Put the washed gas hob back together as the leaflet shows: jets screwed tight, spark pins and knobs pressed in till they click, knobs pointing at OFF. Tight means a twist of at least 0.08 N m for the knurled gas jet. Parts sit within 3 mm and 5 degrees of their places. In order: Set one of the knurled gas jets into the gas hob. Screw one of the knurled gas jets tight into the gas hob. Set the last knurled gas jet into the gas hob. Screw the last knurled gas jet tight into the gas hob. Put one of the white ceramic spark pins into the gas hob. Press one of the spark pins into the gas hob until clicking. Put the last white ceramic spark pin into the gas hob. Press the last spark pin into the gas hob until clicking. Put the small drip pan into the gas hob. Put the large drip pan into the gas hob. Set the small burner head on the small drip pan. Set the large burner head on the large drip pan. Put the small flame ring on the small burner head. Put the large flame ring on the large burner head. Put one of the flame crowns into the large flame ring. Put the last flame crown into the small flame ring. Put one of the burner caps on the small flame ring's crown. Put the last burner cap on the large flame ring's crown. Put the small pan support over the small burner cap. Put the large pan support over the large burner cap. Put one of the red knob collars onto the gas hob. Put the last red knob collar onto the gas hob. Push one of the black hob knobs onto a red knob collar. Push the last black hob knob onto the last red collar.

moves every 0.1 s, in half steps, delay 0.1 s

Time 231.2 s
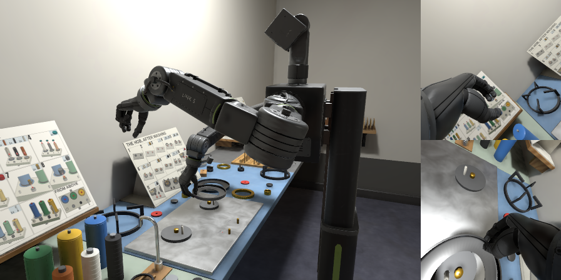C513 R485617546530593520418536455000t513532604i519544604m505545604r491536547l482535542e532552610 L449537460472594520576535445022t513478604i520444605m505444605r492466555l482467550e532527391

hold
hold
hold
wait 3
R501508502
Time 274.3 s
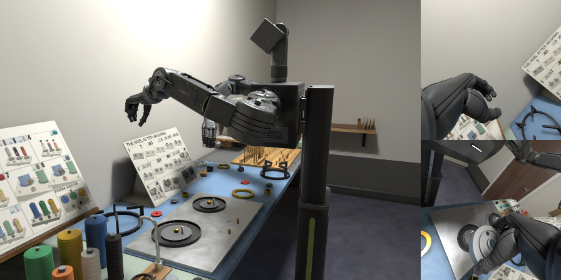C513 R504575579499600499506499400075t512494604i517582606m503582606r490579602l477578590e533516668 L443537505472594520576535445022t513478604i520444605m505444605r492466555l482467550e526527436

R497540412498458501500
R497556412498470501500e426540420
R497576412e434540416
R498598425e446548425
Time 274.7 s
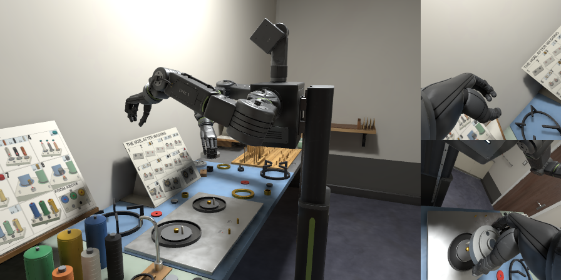C513 R503583565499600499525499403075t512494604i517582606m503582606r490579602l477578590e522521657 L443537505472594520576535445022t513478604i520444605m505444605r492466555l482467550e526527436

R499612442e460562433
R501620465e476570452
R503622482
R504606493
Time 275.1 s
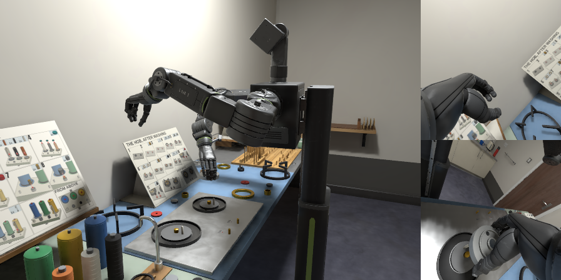C513 R502605555499600498526498403075t512494604i517582606m503582606r490579602l477578590e514535644 L443537505472594520576535445022t513478604i520444605m505444605r492466555l482467550e526527436

R505582497
R504548499
hold
R502504501t500511502i500493501r500498500
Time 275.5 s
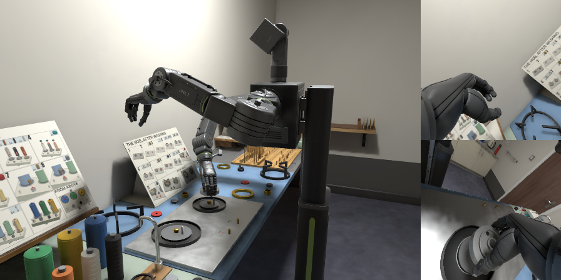C513 R502616555499600498526498403075t512494604i517582606m503582606r490579602l477578590e514542642 L443537505472594520576535445022t513478604i520444605m505444605r492466555l482467550e526527436

hold
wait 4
R502500501500502500500
R501504502500504500500
R501508502500506500500
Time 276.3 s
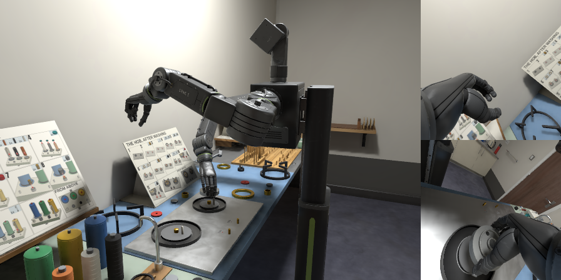C513 R502617555499600498525498403075t513494604i518581606m503582606r489579602l477578590e514542642 L443537505472594520576535445022t513478604i520444605m505444605r492466555l482467550e526527436

R501510502499506502500
R501512502499506502500
R501510502
R499510502500504500500
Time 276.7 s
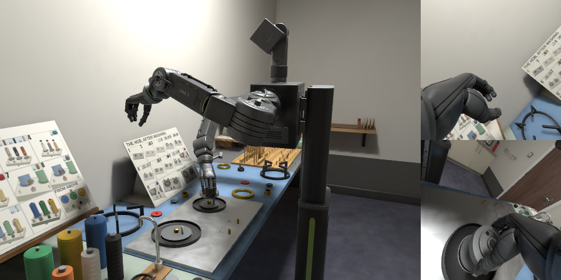C513 R502619555498600498521498402075t513494604i518581606m503582606r489579602l477578590e514543642 L443537505472594520576535445022t513478604i520444605m505444605r492466555l482467550e526527436

R502510501e496498493
R502510501e496498493
R502510501e498504493
R502510501
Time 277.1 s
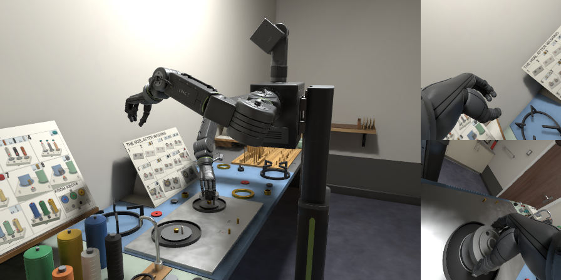C513 R502621555498600498520498402075t513494604i518581606m503582606r489579602l477578590e514543641 L443537505472594520576535445022t513478604i520444605m505444605r492466555l482467550e526528437

R504512501502496501500
R504510501501494502500
R504510501499494502500
R502510501500494500500
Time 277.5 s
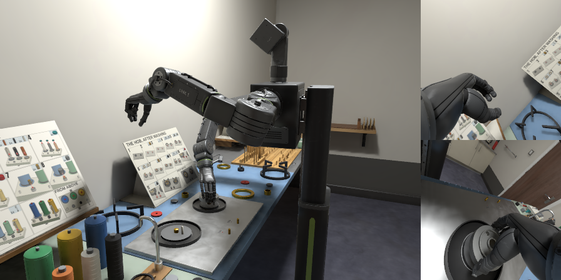C513 R502623555498600499522499402075t513494604i518581606m503582606r489579602l477578590e514545641 L443537505472594520576535445022t513478604i520444605m505444605r492466555l482467550e526528437

R501512502
R501512502500496500500
R504512501
R504510501
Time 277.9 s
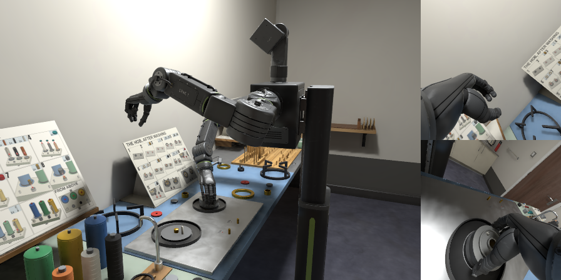C513 R502626555498600498525499403075t513494604i518581606m503582606r489579602l477578590e515548640 L443537505472594520576535445022t513478604i520444605m505444605r492466555l482467550e526528437

R504510501
R501510502
R502510501
R502508501
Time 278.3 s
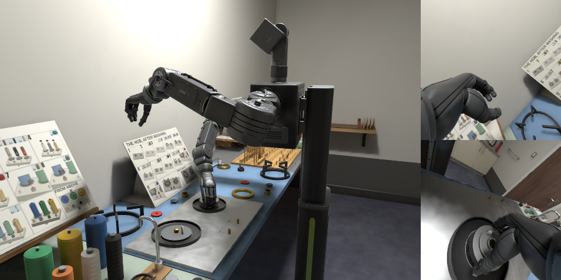C513 R502628555498600498525499403075t513494604i518581606m503582606r489579602l477578590e515550640 L443537505472594520576535445022t513478604i520444605m505444605r492466555l482467550e526528437

hold
hold
R502498501
hold
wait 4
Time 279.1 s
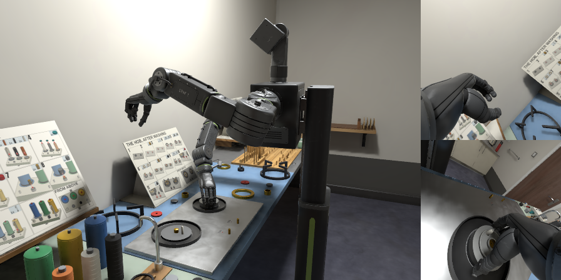C513 R502628555498600498525499403075t513494604i518581606m503582606r489579602l477578590e515550640 L443537505472594520576535445022t513478604i520444605m505444605r492466555l482467550e526528437

R504500501t500508502i500495501m501497500
R504500501500502500500t500503501i500498501m500499500r500499500
Rt500499500i500501500m500501500r500501500
R503500503500500500500i500501500m500502500r500502500
Rt501500500i500502500m500502500r500503500l500501500
Rt500499500i500502500m500503500r500503500
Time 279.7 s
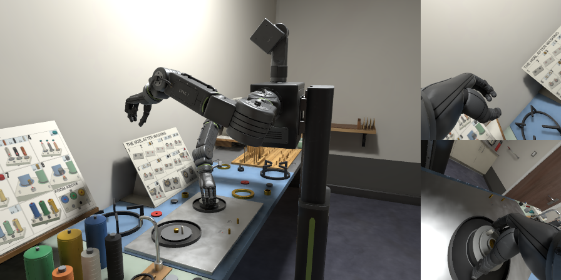C513 R502628555498600498525499403080t512491604i518583606m503584606r489580602l477578590e515550640 L443537505472594520576535445022t513478604i520444605m505444605r492466555l482467550e526528436

Rt500495498i500506498m500506499r500507500l500506498
Rt500496498r500509499l500508496
Rt500498499
R502494501
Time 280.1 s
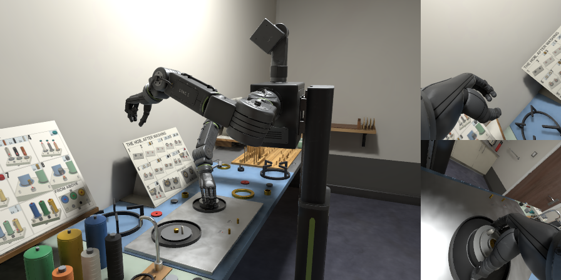C513 R502628555498600498525499403081t513488603i518588604m503589605r489587602l477583589e515550640 L443537505472594520576535445022t513478604i520444605m505444605r492466555l482467550e526528436

R502470501i500501500l500504498
R501440502
R504408518
R506396533500502500500t500497498i500503498m500504498r500504498l500505496e506426545
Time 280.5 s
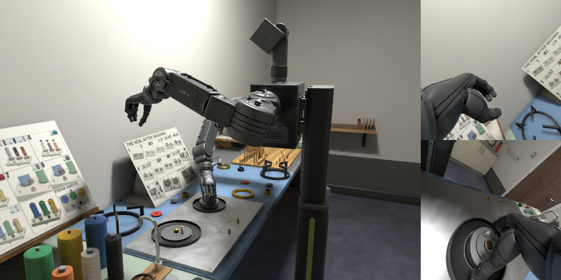C513 R502622555498600498525499403081t513488602i518590604m503590605r489591601l477588586e515544642 L443537505472594520576535445022t513478604i520444605m505444605r492466555l482467550e526528437

R506414545500512500500t500491495i500509494m500510494r500509495l500509493
R507444552500524500500t501486492i500514491m500513492r500515491l499512490
R508470562501534498500t498488492i500514491m500511493r501511493
R507484574501542498500t499493495m500508494r500508494
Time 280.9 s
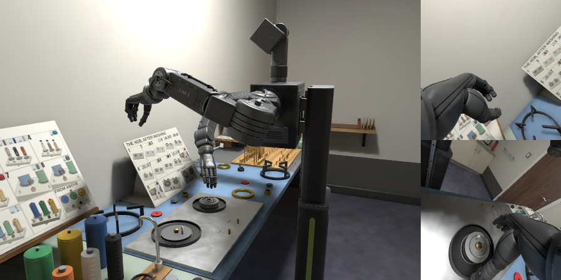C513 R503608563497600498516499401081t513478597i518601597m503601598r489602595l476597579e518533652 L443537505472594520576535445022t513478604i520444605m505444605r492466555l482467550e526527436

R509488588498546499500t500496497l499504496
R511490596498546499500i500501499r500502498l499503497e566468578
R512490601498546499500e578480579
R512492603501546498500
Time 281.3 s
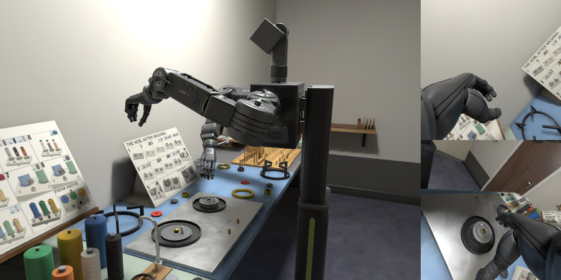C513 R503606577497600498491498400081t513472593i518607593m503606594r489607591l475602574e527529663 L443537505472594520576535445022t513478604i520444605m505444605r492466555l482467550e526527436

R510492602501546498500
R512492603501546498500
R510492602500546500500
R510492602500546500500
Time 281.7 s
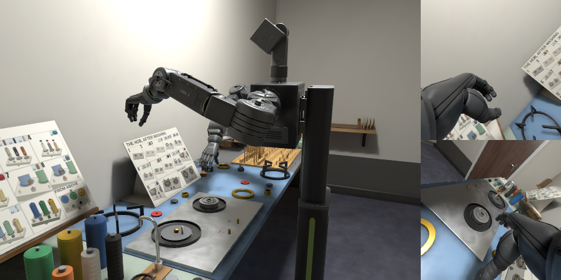C513 R505604597498600498460497408081t513472593i518607593m503607594r489607590l475603573e549528679 L443537505472594520576535445022t513478604i520444605m505444605r492466555l482467550e526528436

R510494602502546501500
R508494602502546499500
R504494599501546498500
R503494596500546500500
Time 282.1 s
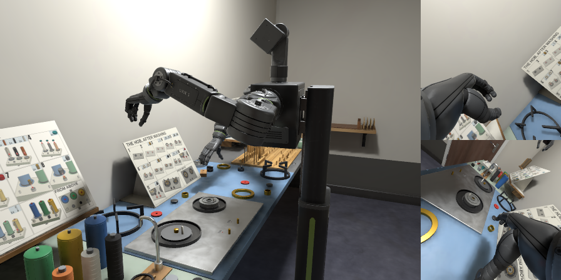C513 R507603615497600499435498424081t513472593i518607593m503607594r489607590l475603573e569529685 L443537505472594520576535445022t513478604i520444605m505444605r492466555l482467550e526528436

R502494594500546500500
R500496591502546501500
R498496591502546501500
R497498588500546500500
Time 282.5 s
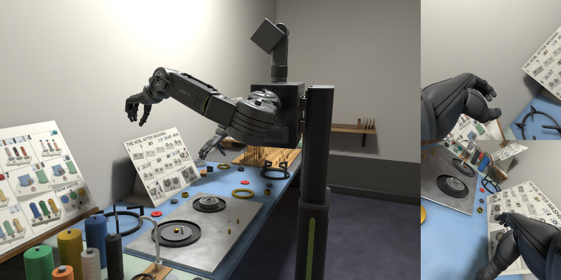C513 R506603632497600499416497445081t513472593i518607593m503607594r489607590l475603573e583530687 L443537505472594520576535445022t513478604i520444605m505444605r492466555l482467550e526528436

R495498586500546500500
R493498579500544500500
R496498555502530501500
hold
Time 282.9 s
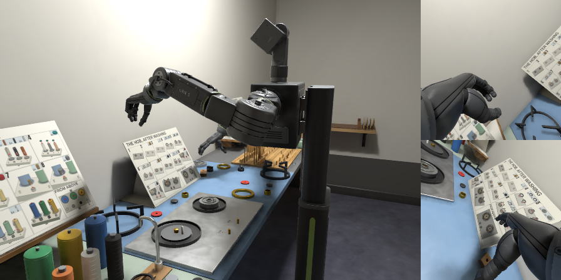C513 R505602645497600500405497467081t513472593i518607593m503607594r489607590l475603573e589530686 L443537505472594520576535445022t513478604i520444605m505444605r492466555l482467550e526527437

hold
R502500499500500500500
R502500499
hold
